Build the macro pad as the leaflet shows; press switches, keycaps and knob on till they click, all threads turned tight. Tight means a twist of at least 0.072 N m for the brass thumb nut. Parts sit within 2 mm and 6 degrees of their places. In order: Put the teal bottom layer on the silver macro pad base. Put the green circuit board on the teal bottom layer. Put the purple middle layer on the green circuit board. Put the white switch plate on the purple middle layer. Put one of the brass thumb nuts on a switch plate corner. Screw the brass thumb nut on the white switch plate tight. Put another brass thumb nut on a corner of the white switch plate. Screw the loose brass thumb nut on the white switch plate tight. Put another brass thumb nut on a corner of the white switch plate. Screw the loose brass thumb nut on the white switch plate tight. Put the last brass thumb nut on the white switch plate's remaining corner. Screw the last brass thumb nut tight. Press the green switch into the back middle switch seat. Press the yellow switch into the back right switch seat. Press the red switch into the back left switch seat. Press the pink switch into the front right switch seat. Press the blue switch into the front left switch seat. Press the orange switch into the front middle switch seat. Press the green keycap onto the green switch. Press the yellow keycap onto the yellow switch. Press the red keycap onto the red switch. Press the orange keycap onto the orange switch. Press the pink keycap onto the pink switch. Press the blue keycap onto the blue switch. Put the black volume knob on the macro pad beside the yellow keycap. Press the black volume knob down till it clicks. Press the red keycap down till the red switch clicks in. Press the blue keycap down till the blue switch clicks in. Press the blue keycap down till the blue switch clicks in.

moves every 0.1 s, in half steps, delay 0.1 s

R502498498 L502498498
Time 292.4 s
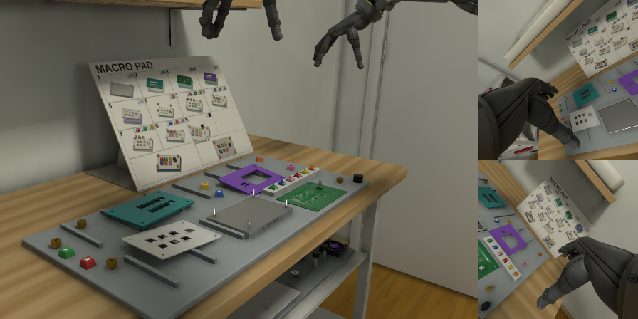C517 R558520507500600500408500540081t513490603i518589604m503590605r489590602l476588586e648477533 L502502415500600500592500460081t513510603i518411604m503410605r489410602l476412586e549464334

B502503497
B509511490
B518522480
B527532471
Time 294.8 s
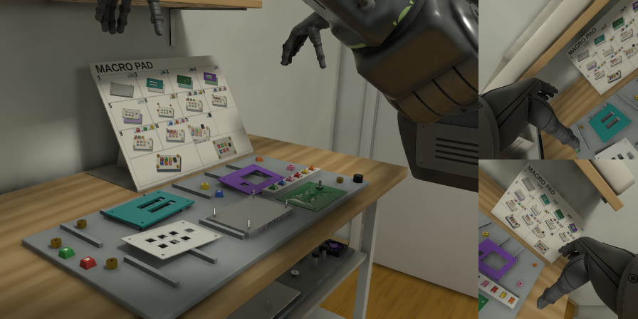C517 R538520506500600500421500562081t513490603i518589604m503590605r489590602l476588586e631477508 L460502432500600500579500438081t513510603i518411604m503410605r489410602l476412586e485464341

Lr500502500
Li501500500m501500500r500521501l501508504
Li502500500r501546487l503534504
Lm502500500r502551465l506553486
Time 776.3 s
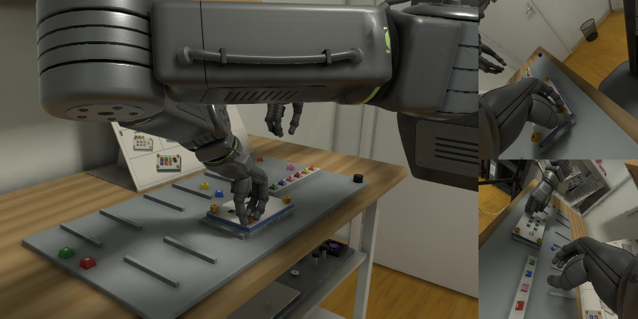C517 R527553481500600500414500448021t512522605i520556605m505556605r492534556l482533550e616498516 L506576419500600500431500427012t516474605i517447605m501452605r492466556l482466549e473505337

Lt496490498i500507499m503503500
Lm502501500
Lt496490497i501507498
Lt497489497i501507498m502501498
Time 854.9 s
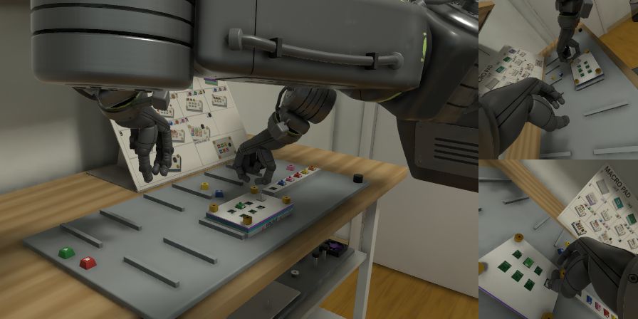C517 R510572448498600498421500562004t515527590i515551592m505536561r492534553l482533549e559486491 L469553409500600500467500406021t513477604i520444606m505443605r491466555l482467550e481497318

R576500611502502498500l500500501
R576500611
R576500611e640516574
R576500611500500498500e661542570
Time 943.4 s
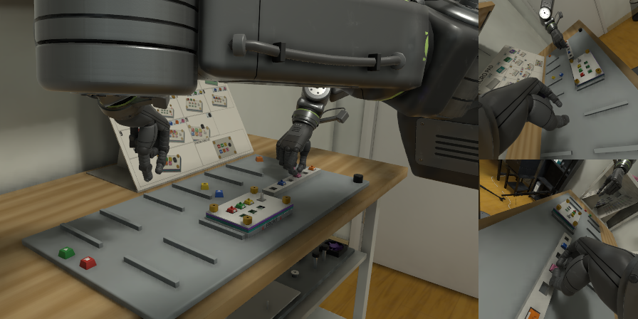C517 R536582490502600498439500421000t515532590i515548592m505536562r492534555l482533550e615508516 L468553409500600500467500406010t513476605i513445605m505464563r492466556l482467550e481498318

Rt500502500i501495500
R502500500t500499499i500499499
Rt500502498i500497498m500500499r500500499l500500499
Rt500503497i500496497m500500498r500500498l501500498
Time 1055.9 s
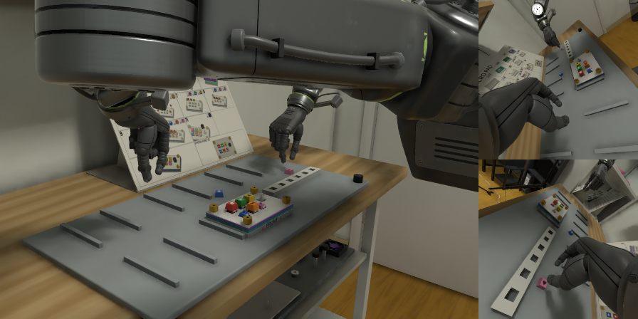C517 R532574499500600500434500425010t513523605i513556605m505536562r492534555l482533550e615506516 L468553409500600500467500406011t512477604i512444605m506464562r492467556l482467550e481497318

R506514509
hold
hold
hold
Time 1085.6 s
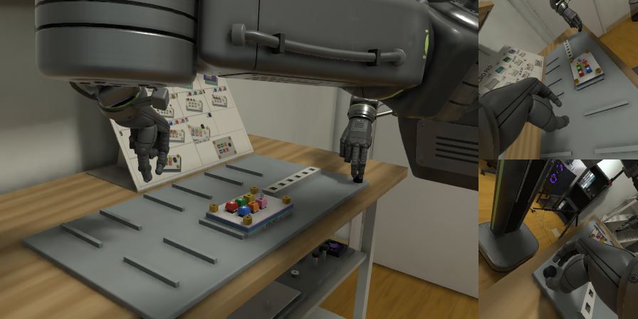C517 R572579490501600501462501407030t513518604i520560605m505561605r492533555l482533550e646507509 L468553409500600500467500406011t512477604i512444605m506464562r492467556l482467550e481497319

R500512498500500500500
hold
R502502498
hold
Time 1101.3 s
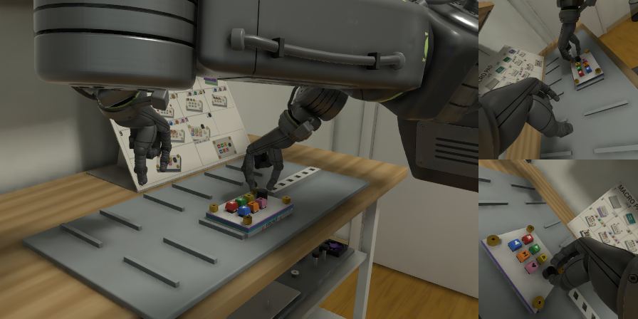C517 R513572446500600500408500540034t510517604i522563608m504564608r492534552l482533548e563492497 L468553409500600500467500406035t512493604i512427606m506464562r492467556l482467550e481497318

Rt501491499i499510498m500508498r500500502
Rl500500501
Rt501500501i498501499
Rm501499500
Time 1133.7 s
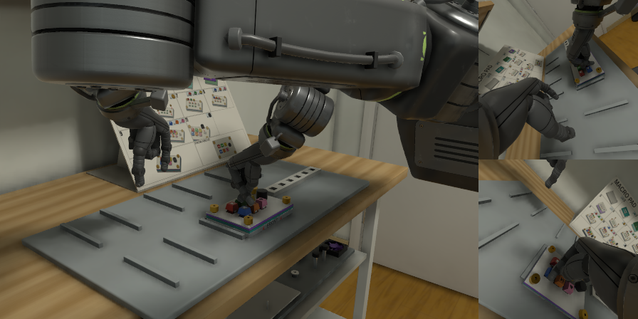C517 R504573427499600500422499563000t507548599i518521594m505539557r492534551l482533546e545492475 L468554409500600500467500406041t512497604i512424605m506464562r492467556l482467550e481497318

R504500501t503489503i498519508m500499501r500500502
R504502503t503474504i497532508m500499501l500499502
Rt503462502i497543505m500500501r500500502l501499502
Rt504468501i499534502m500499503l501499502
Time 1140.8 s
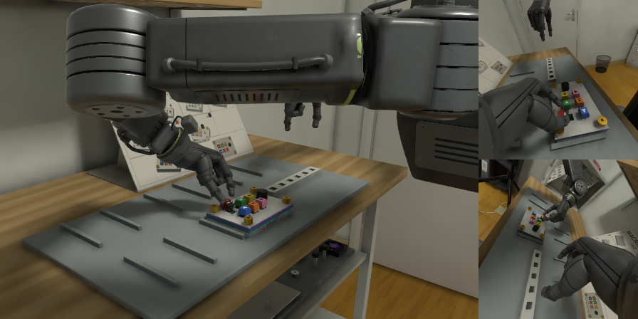C517 R536551484501600500411500455040t512503604i512575605m505537562r492534555l482532550e626492514 L496573434549584475453501411012t513477604i513444605m506463562r492467556l483467550e470509357

L502514498
L502508498
hold
hold
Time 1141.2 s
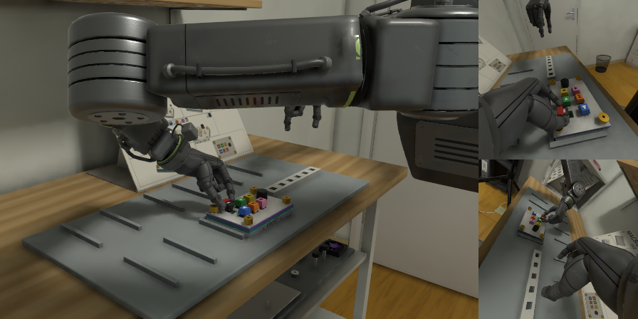C517 R536551484501600500411500455040t512503604i512575605m505537562r492534555l482532550e626492514 L496575434549584475453500411012t513477604i513444605m506463562r492467556l483467550e470511358

hold
Lt500496500i500504500
hold
Li500504500
Lt500497500i501505500
Li501504499r500500499
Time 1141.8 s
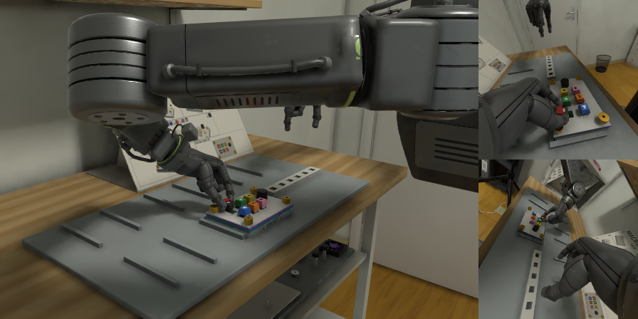C517 R536551484501600500411500455040t512503604i512575605m505537562r492534555l482532550e626492514 L496575434548584475454500411008t513475604i513447605m506463562r492467556l483467550e470511358

Lt500496499i501505498m500500497r500500498l500500498
Lt500493498i500506498r500500497
Ll500500498
Lm500500497r500500498l500500498
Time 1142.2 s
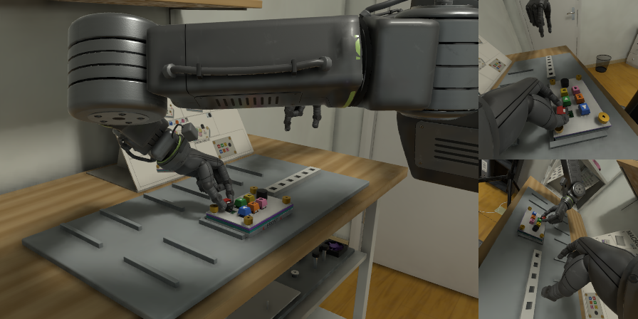C517 R536551484501600500411500455040t512503604i512575605m505537562r492534555l482532550e626492514 L496575434548584475454500411007t513475604i513448605m506463560r492467554l482467549e470511358

Lt501495499r500500498l500500498
hold
hold
L500494498
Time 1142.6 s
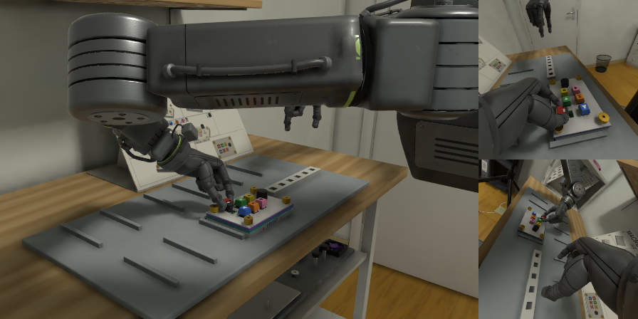C517 R536551484501600500411500455040t512503604i512575605m505537562r492534555l482532550e626492514 L496575434548584475454500411006t513474604i513448605m506463558r492467552l482467547e470511358

L500486498
L504468501502500502500
L509456506507500507500e499472496
L522458523518498522500e500462492
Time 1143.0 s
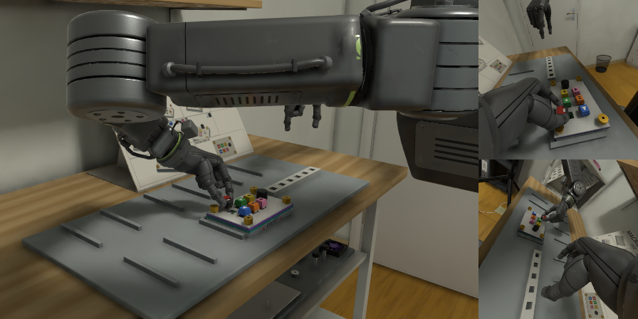C517 R536551484501600500411501455040t512503604i512575605m505537562r492534555l482532550e626492514 L496573434548584475454500411006t513474604i513448605m506463557r492467551l482467546e470510357

L537472540533496539500e501454496
L552486555545494554500
L559494561550494559500
L553494551545496550500
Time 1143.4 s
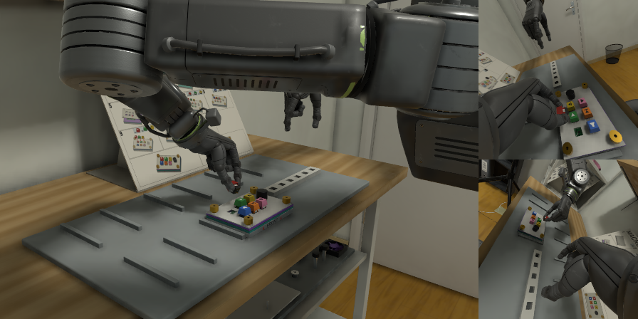C517 R536551484501600500411501455040t512503604i512575605m505537562r492534555l482532550e626492514 L500569440531594489455505411006t513474604i513448605m506463557r492467551l482467546e470502356

L539494538535498538500t500494499m500500499r500499499l500499499e513424547
L532496525526500525500e515436548
L529498520520500520500e505482527
L529498518520500520500e493538503
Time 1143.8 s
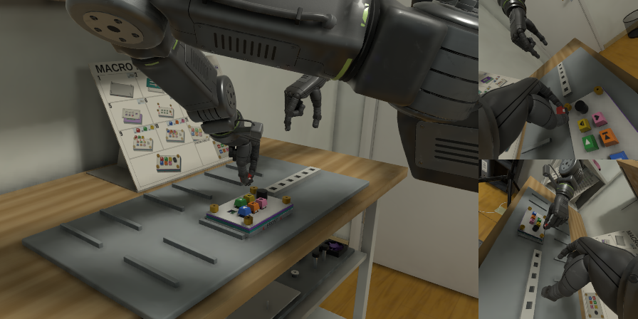C517 R536551484501600500411500455040t512503604i512575605m505537562r492534555l482532550e626492514 L507568449506599512454513412006t513474605i513449605m506463557r492466551l482466546e472489364

L530500526523500527500e483602482
L539502540535496539500
L546502556549494552500
L554500568557492560500
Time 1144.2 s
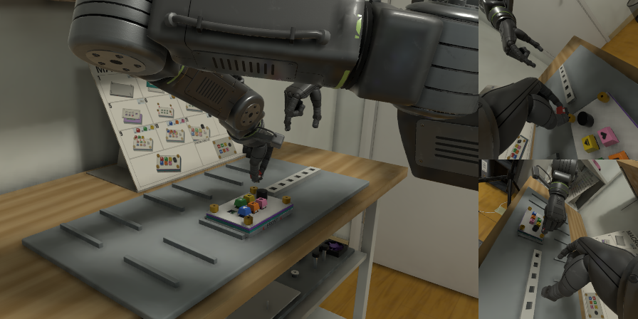C517 R536551484501600500411500455040t512503604i512575605m505537562r492534555l482532550e626491514 L512569454491597524451517415006t513474605i513448605m506463557r492466550l482466545e471501364

L554504568557492560500
L546522554548492548500e536624546
L534538535534494533500
L519546516521498518500
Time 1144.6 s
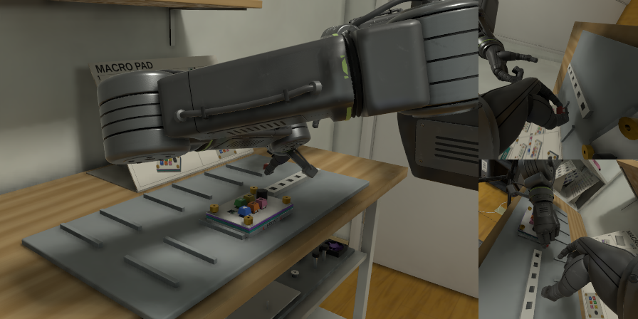C517 R536551484501600500411500455040t512503604i512575605m505537562r492534555l482532550e626491514 L520570466461577550447526419006t513474605i513448605m506463556r492466550l482466545e475527371

L507542504
L502528498
hold
hold
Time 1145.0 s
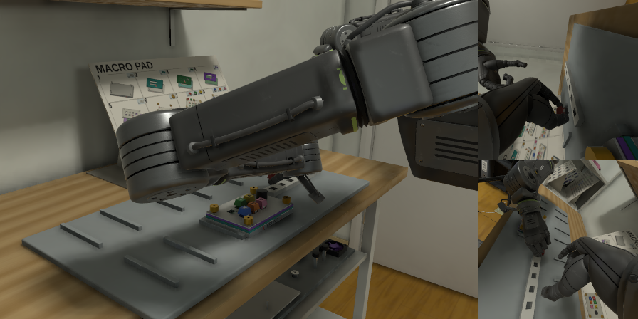C517 R536551484501600500411500455040t512503604i512575605m505537562r492534555l482532550e626491514 L522576468455569556446529421006t513474605i513448605m506463556r492466550l482466545e478537372

hold
hold
L501498496500500502500
L503500496497504506500
L503504496495508507500
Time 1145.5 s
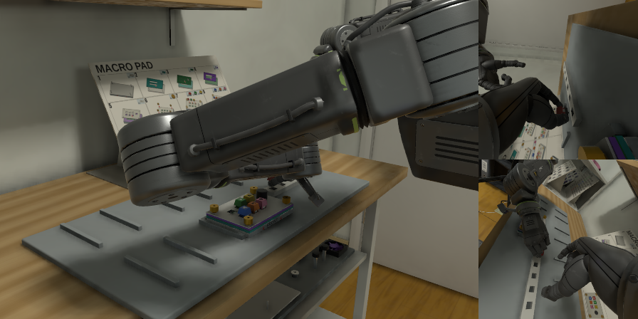C517 R536551484501600500411500455040t512503604i512575605m505537562r492534555l482532550e626491514 L522577468454569556445528421006t513474605i513448605m506463556r492466550l482466545e479537372

L505506497492510509500
L503506496492510509500
L503506496
L500506498497504504500
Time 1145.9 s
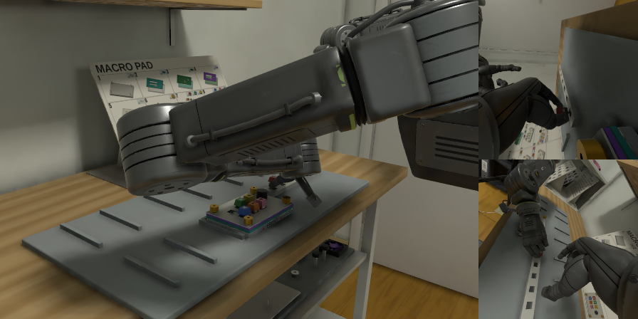C517 R536551484501600500411500455040t512503604i512575605m505537562r492534555l482532550e626491514 L522578468454569556440522423006t513474605i513448605m506463556r492466550l482466545e478535373

L500506498
L500506498
L500508498
L500506498
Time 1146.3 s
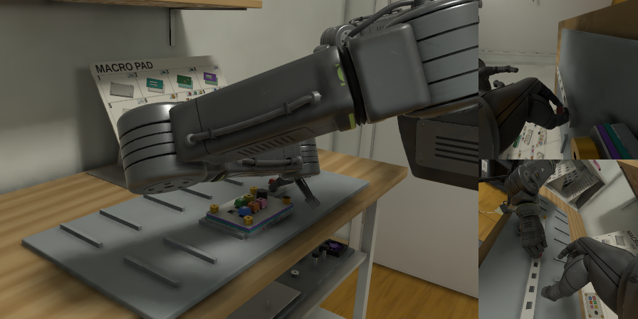C517 R536551484501600500411500455040t512503604i512575605m505537562r492534555l482532550e626491514 L522579468454569556439521424006t512474605i513448605m506463556r492466550l482466545e478534373

hold
L500498498
hold
Lt504494498i501505499r499499500
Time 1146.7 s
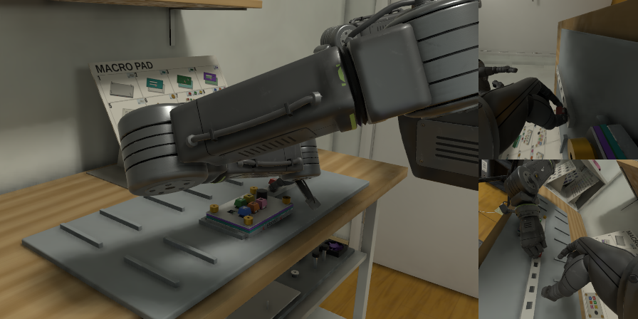C517 R536551484501600500411500455040t512503604i512575605m505537562r492534555l482532550e626491514 L523580468454569556439521424006t511474605i513448605m506463556r492466550l482466545e478535373

hold
hold
hold
Lt501496499i500505499
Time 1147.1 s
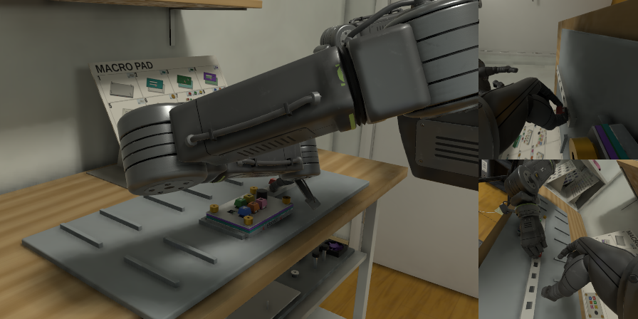C517 R536551484501600500411500455040t512503604i512575605m505537562r492534555l482532550e626491514 L523579468454569556439521424006t513473604i513447606m506463556r491465550l482466545e478535373

hold
L498498498t502496499
L498498500m500500501l500500501
L498500500
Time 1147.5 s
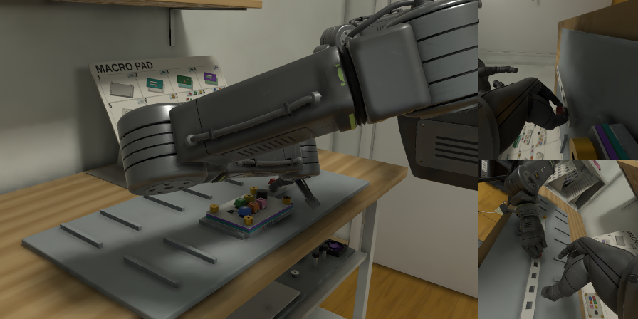C517 R536551484501600500411500455040t512503604i512575605m505537562r492534555l482532550e626491514 L522579468454569556439521424006t513473604i513447606m506463556r491465550l482466545e478535373

hold
L500502498
hold
L500502498
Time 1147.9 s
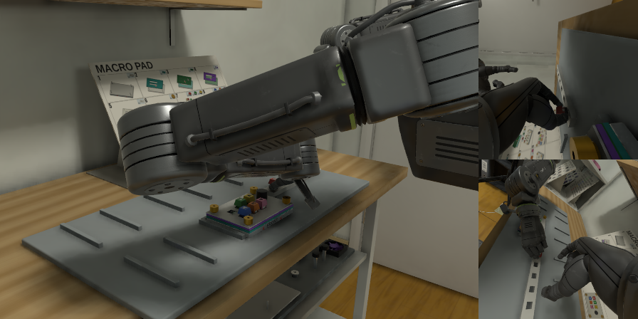C517 R536551484500600500411500455040t512503604i512575605m505537562r492534555l482532550e626491514 L522579468454569556439521424006t513473604i513447606m506463557r491465551l482466546e478535373

hold
hold
Lt501498500i501503499
Lt501500500i500501500
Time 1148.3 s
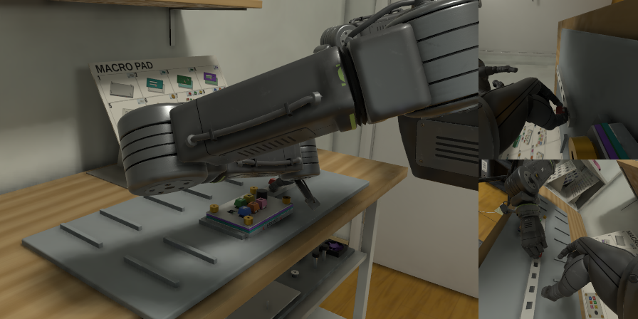C517 R536551484501600500411500455040t512503604i512575605m505537562r492534555l482532550e626491514 L522579468454569556439521424006t512473604i513447606m506463557r491465551l482466546e478535373

Lt500501500i500499500
Lt500502500i499498500
Lt501503500i500498500
Lt501504500i500497499
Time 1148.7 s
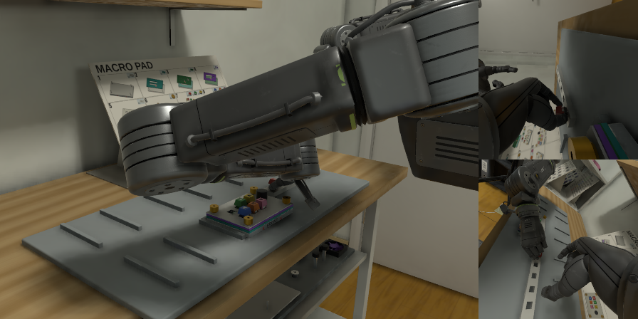C517 R536551484501600500411500455040t512503604i512575605m505537562r492534555l482532550e626491514 L522580468454569556439521424007t512473604i512445606m506463557r491465551l482466546e478535373

Lt501505501i500498500
Lt502505501
Lt502505501
Lt502505501
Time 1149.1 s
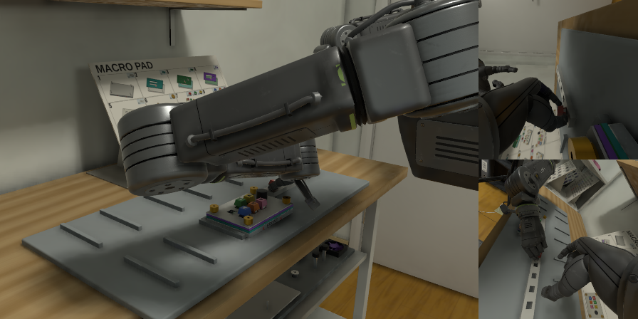C517 R536551484501600500411500455040t512503604i512575605m505537562r492534555l482532550e626491514 L522580468454569556439521424010t511475604i512443606m506463557r491465551l482466546e478535373

Lt503505501
Lt503505501
L498498498
L498492498t504505501
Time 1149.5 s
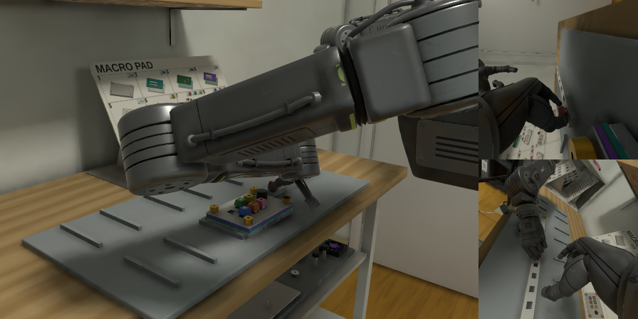C517 R536551484500600500411500455040t512503604i512575605m505537562r492534555l482532550e626491514 L522579468454569556439521424012t511477604i512443606m506463557r491465551l482466546e478535373

L498480498
L500466498
L500458498t500499500i500499500m500500501r500500501l500500501
L502458498t498497500i500500499m500500502r500500502
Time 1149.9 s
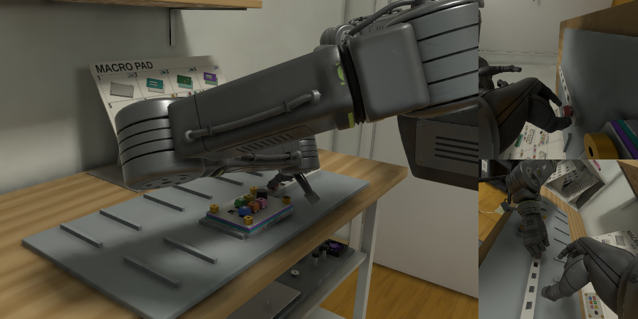C517 R536551484501600500411500455040t512503604i512575605m505537562r492534555l482532550e626491514 L522576468454569556439521424016t515481605i512442606m506463557r491465551l482466546e477533373

L502468498l500500501
Lm499500502r500500502l500500501
L500492498i500501500m499500502l500500501
Lr500500502
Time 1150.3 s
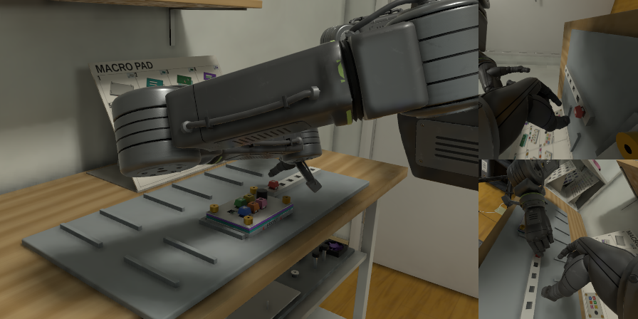C517 R536551484501600500411500455040t512503604i512575605m505537562r492534555l482532550e626491514 L522571468454569556439521424013t513478605i513443605m505463560r491465553l481466548e476530374

Lm500500502l501500501
hold
Lr500501501
Lm500500501l500501501
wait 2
R517496505500504500500 L500482498500498498500t500499500i500501500
R540494514500506500500 L500466498500494492500
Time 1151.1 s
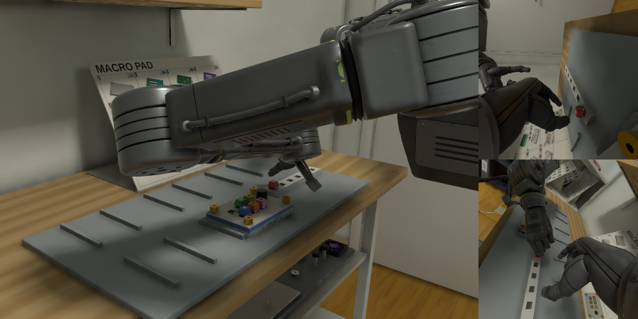C517 R536551484501600500411500455040t512503604i512575605m505537562r492534555l482532550e626491514 L522571468454569556439521424012t513478605i513443605m505463562r491466555l482467549e476529374

R572490528500512500500 L498464500501480476500e498492502
R597488537500516500500 L500474500500466459500
R614488545500520500500 L498490502500452449500
R615490547500520500500 L496500501499444445500
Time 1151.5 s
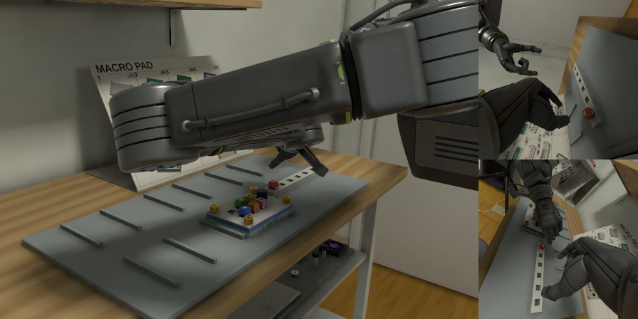C517 R548549490500600500408500462040t512503604i512575605m505537562r492534555l482532550e639497511 L522566468458576550453529417011t513477605i513444605m505463562r491466555l482467549e476529374

R594498539500516500500 L495506503499440445500
R568506526500512498500 L493508503496438446500e528550522
R536506513 L493508503494436450500e532544533
R515504505 L495506503491436453500e524520543
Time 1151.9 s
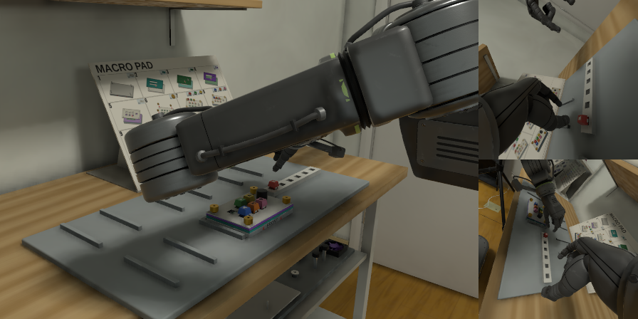C517 R564549496499600500404499471040t512503604i512575605m505537562r492534555l482532550e658509501 L521568469471589535496536407011t513477605i513444605m505463562r491466555l482467549e480538376

L499506504490442459500e498434571
L500506502488448467500e482356590
L496504501489452473500e488326593
L492504498485446475500e507334587
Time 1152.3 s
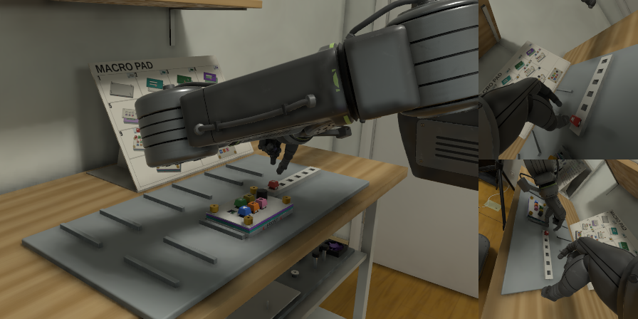C517 R565550497500600500404500471040t512503604i512575605m505537562r492534555l482532550e660510500 L522569469483596522535526410011t513477605i513444605m505463562r491466555l482467549e481531386

L490504500481438472500e529360583
L492504500479438473500e539392571
L494506501480444476500e540424557
L498510500485458483500e533456541
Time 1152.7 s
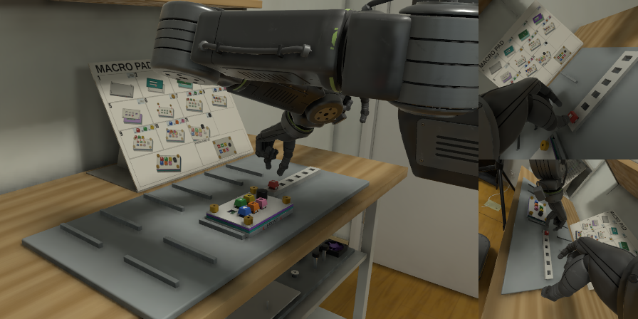C517 R565550497500600500404500471040t512503604i512575605m505537562r492534555l482532550e660510500 L521571469494600508567510426011t513477605i513444605m505463562r491466555l482467549e484506400

L498512500490474490500e520476524
L500510498495488495500e515490517
Le507496507
hold
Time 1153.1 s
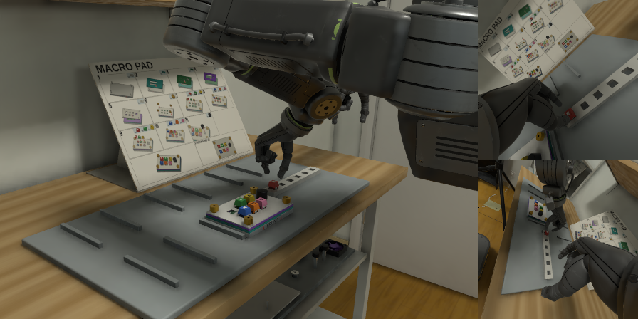C517 R565550497500600500404500471040t512503604i512575605m505537562r492534555l482532550e660510500 L520573469500600501578501437011t513477605i513444605m505463562r491466555l482467549e488500405

L500500498500500500500
hold
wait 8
R499498496
hold
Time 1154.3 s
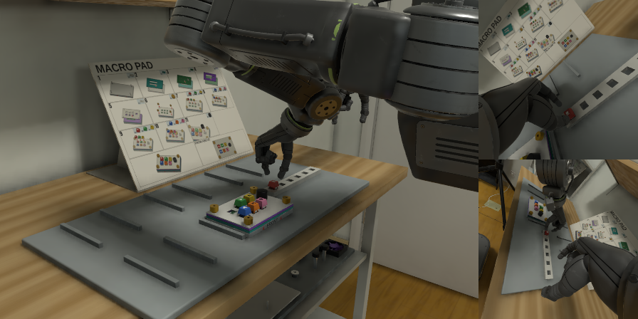C517 R565550497500600500404500471040t512503604i512575605m505537562r492534555l482532550e660510500 L521573469500600501578501437011t513477605i513444605m505463562r491466555l482467549e488500406

hold
hold
L500510498e507494507
L500522498498498500500e513490515
L500528498e513488515
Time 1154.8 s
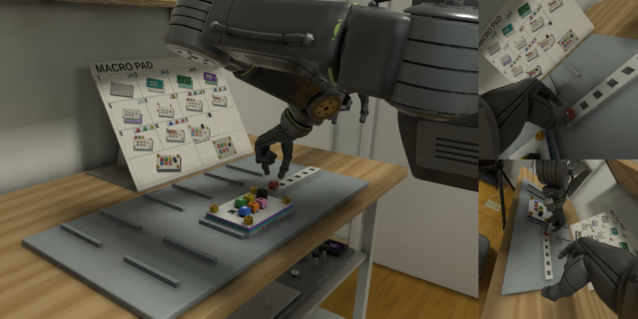C517 R564550496500600500404500471040t512503604i512575605m505537562r492534555l482532550e660510500 L520574469500600501578501437011t513477605i513444605m505463562r491466555l482467549e488500406

L498522498e512488513
L500512498
L499504496
hold
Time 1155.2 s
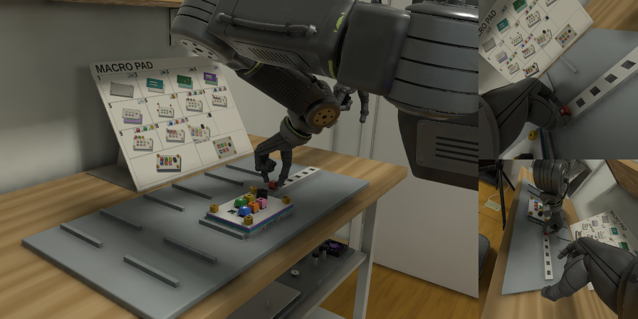C517 R564550497500600500404500471040t512503604i512575605m505537562r492534555l482532550e660510500 L520578469500600500578500438011t513477605i513444605m505463562r491466555l482467549e491498408

hold
hold
Lt499497500i500503500
Lt499495500i500505500
Li500505500
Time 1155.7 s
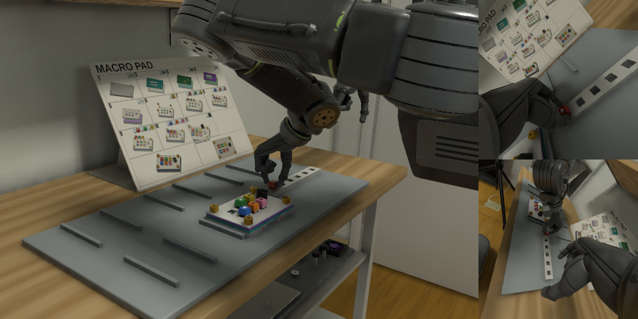C517 R564550497500600500404500471040t512503604i512575605m505537562r492534555l482532550e660510500 L520578469500600500578500438009t513476605i513445606m505463562r491466555l482467549e491498408

Lt500495500i500506500
Lt500499500i500503500
Lt501495498i501505498m500500499l501500500
Lt501490496i502509496m500500497r500500498l501500498
